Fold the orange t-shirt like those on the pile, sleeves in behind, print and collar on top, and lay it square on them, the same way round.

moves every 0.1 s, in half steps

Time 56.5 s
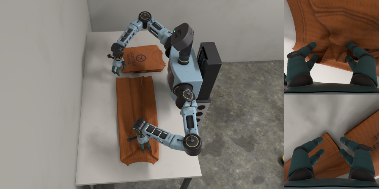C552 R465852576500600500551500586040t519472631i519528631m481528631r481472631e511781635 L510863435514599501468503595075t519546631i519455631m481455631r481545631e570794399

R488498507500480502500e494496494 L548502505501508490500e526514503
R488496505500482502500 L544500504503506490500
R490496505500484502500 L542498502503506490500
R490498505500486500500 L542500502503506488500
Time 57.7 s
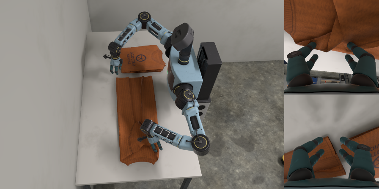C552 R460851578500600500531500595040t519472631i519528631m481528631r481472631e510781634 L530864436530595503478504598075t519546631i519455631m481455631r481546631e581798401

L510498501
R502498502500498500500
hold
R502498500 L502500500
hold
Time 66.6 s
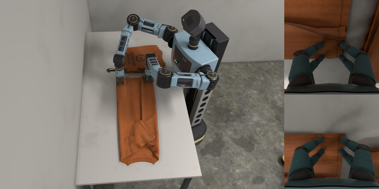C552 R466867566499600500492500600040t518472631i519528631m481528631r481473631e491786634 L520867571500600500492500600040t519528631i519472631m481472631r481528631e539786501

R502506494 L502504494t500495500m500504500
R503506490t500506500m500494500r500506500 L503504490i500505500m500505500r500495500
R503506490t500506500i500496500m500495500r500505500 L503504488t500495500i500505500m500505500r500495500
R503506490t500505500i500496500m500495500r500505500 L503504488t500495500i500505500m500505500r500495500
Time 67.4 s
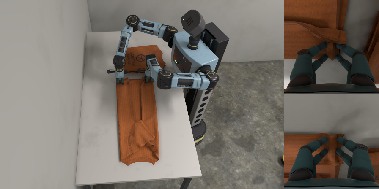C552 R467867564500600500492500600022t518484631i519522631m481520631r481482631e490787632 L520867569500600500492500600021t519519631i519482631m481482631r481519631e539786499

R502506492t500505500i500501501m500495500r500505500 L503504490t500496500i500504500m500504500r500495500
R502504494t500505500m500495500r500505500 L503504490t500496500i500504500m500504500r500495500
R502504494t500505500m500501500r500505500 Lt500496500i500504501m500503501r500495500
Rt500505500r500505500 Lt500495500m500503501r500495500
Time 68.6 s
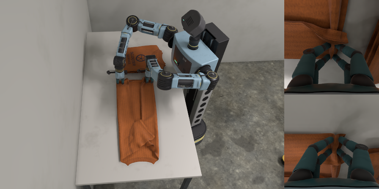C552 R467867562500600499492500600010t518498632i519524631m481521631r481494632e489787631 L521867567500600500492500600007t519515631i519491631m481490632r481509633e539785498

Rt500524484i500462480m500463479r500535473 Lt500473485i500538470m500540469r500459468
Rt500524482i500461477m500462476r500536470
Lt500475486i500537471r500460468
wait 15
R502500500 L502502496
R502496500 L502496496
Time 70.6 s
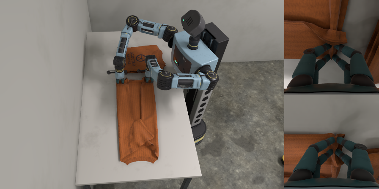C552 R467867562500600500492500600001t518501630i519519630m481516630r481498630e489787631 L521867567500600500492500600002t519512630i519494630m481491632r481508632e539785498

R502488496 L500488492
R502478492 L503480490
R503468486 L503470486
R503458480 L505460480
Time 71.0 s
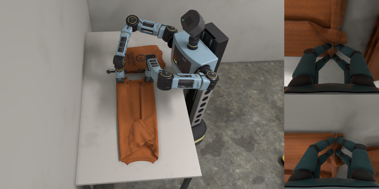C552 R467864561500600500492500600001t518502630i519519630m481516630r481498630e489786630 L520864565500600500492500600002t519512630i519494630m481491632r481508632e540784496

R505450474e497474480 L504450472
R504442466e497472478 L506444466
R504438462 L504440462
R504436458 L504438458
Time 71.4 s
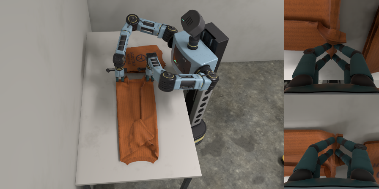C552 R467854555500600500492500600001t518502630i519519630m481516630r481498630e489781627 L521854560500600500492500600002t519512630i519494630m481491632r481508632e542779490

R506436456 L504436456
R507436454 L505436454
R507434452 L507436452
R507436450 L507436450
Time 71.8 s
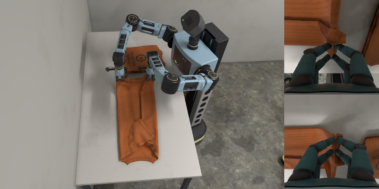C552 R468844548500600500492500600001t518502630i519519630m481516630r481498630e489778621 L522844552500600500492500600002t519512630i519494630m481491632r481508632e545774482

R505434450 L507436450
R505436448 L505436448
R505436448 L505436448
R507438448 L507438448
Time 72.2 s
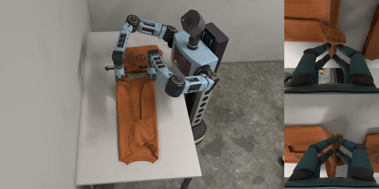C552 R469833539500600500492500600001t518502630i519519630m481516630r481498630e489774614 L522833543500600500492500600002t519512630i519494630m481491632r481508632e550769474

R507442452 L507444452
R506448456 L506450458
R506458464 L504460466
R506466472 L504468472
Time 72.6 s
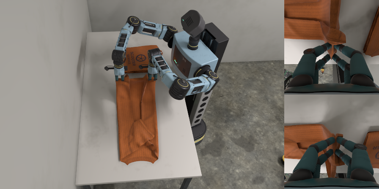C552 R469825532500600500492500600001t518502630i519519630m481516630r481498630e490770607 L523825536500600500492500600002t519512630i519494630m481491632r481508632e555766468

R503476480 L503478480
R503484488 L503484486
R502492494
hold
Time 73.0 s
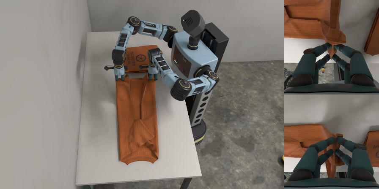C552 R470822530500600500492500600001t518502630i519519630m481516630r481498630e490769604 L523822534500600500492500600002t519512630i519494630m481491632r481508632e557766466

hold
hold
B501502500
B503508500
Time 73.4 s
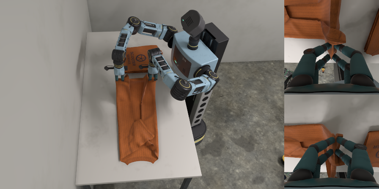C552 R470822529500600500492500600001t518502630i519519630m481516630r481498630e490769603 L523822534500600500492500600002t519512630i519494630m481491632r481508632e557766466

B507518501
B512529501
B517539501
B520548501
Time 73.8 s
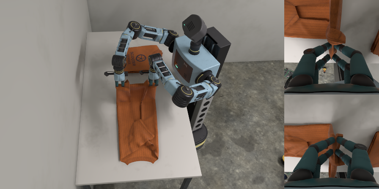C552 R471822515500600500492500600001t518502630i519519630m481516630r481498630e491769591 L524822519500600500492500600002t519512630i519494630m481491632r481508632e559766453

B522555502
B524559502
B526562502
B526563501
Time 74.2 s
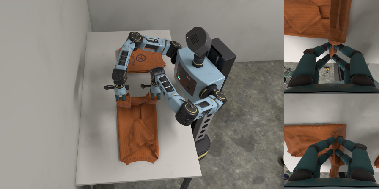C552 R473822487500600500491500600001t518502630i519519630m481516630r481499630e493769565 L526822492500600500491500600002t519512630i519494630m481491632r481508632e561766427

B525562501
B524558502
B522553502
L502498504 B519546501
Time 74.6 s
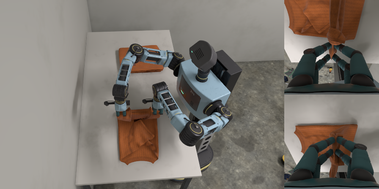C552 R475822460500600500491500600001t518502630i519519630m481516630r481499630e495769538 L529822465500600500491500600002t519512630i519494630m481491632r481508632e563766401

B515537501
B511527501
B507517500
hold
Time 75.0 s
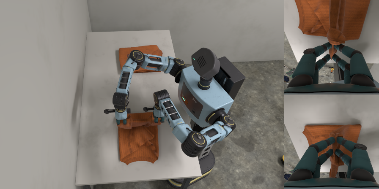C552 R476822449500600500491500600001t518502630i519519630m481516630r481499630e496769524 L530822454500600500491500600002t519512630i519494630m481491632r481508632e565766387

hold
hold
hold
hold
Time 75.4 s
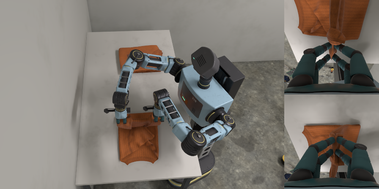C552 R476822450500600500491500600001t518502630i519519630m481516630r481499630e496769524 L530822455500600500491500600002t519512630i519494630m481491632r481508632e565766387

hold
R502502496 L502502496
R502504496500502500500 L502504496500502500500
R503510488 L503510490
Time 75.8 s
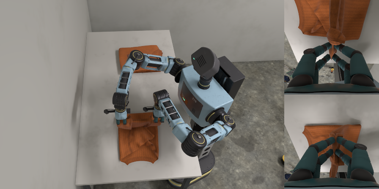C552 R476823449500600500491500600001t518502630i519519630m481516630r481499630e496770524 L530823454500600500491500600002t519512630i519494630m481491632r481508632e565766387

R503516482 L503516482
R504524472 L503524474
R504530466 L506530466
R504538458 L504538460
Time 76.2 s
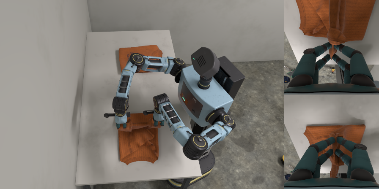C552 R476827445500600500491500600001t518502630i519519630m481516630r481499630e496771519 L530827450500600500492500600002t519512630i519494630m481491632r481508632e566768384

R505546452 L505544454
R505552446 L505552450
R505558442 L505556446
R505560442 L505558446
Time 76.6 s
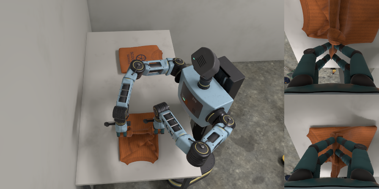C552 R477835437500600501491500600001t518502630i519519630m481516630r481499630e497776510 L530835443500600500492500600002t519512630i519494630m481491632r481508632e570773378

R503560442 L503560448
R503562446 L503560450
R503562448 L503560452
R505562452 L505558454
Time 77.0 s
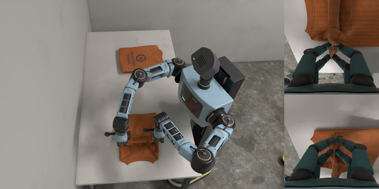C552 R477847426501600501491499600001t518502630i519519630m481516630r481499630e500783500 L531846433500600500492500600002t519512630i519494630m481491632r481508632e574778372

R503560454 L504558458
R502556460 L504556462e517522485
R502554466 L502552468
R502548472 L501546474
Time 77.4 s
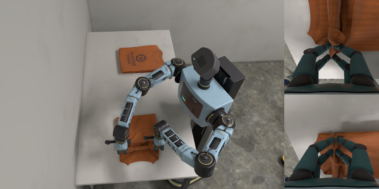C552 R478856419501600501491499600001t518502630i519519630m481516630r481499630e506790490 L531856426500600500492500600002t519512630i519494630m481491632r481508632e578782369

R503540478 L501540482
R503532486 L503532488
R502524492 L502524492
R502518496 L502516496
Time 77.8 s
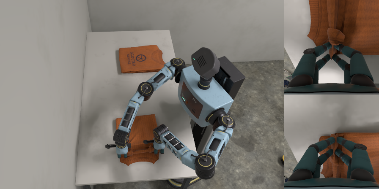C552 R478862416500600500492500600001t518502630i519519630m481516630r481499630e510795485 L531861424500600500492500600002t519512630i519494630m481491632r481508632e579785368

R500512498 L500510498
hold
hold
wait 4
R502498506
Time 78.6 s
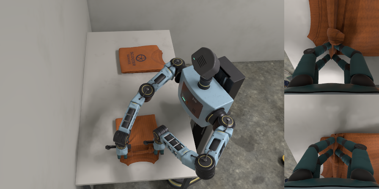C552 R478863416500600500491500600001t518502630i519519630m481516630r481499630e512796484 L531862423500600500492500600002t519512630i519494630m481491632r481508632e579786368

hold
hold
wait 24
Rt500522484i500464479m500464478r500533473 Lt500476487i500535473m500538471r500462470
Rt500507493i500476489m500477488r500517486 L502500500t500488494i500520487m500523485r500477484
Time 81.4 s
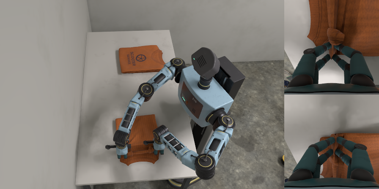C552 R478863416500600500491500600001t518501630i519519630m481517630r481498630e511796484 L531862423500600500492500600002t519512630i519494630m481491632r481508632e579786368

R502500502498500500500t500482501i500498499m500500499r500489499 Lt500507500i500493498m500495497r500505497
R502500500496500500500t500469502i500511501m500514501r500472501 L502502498498500500500t500518501i500476500m500479499r500522499
R502500498494500500500t500469502i500516502m500517502r500470501 L500502494496500500500t500521502i500474501m500475500r500525500
R504498496492500500500t500478500m500518502r500474501 L500502492t500517501i500477501m500478501
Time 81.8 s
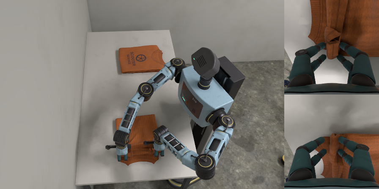C552 R478863415500600498491502600039t518472631i519527631m481527631r481474631e510796485 L531863422500600499492501600039t519529631i519474631m481474631r481526631e579786368

R502498496490500499500t500492500i500508501m500508501r500489500 L501502490494500500500t500506500i500490500m500490500r500510500
R502498494488500499500t500499500m500502500r500498500 L503502488i500498500m500498500r500502500
R502498492488500499500t500502500 L503502486494500500500r500498500
R503498490488500499500i500501500 L503500484494500500500t500496499i500507499m500507499r500492499
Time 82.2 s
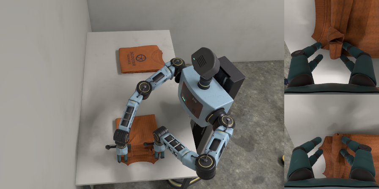C552 R478863414501600492492508599047t518468631i519532631m481532631r481468631e508795487 L531863420501600496492504600048t519532631i519469631m481469631r481531631e580786368

R503500486488500499500m500499500 L503500482494500500500t500492499i500512498m500512498r500487498
R503500484488500499500 L503498480492500500500t500491499i500513498m500513498r500487498
R503500482488500499500 L503500478492500500500i500508499m500508499r500492499
R503498482488500499500 L501500478492500500500t500496500m500504500
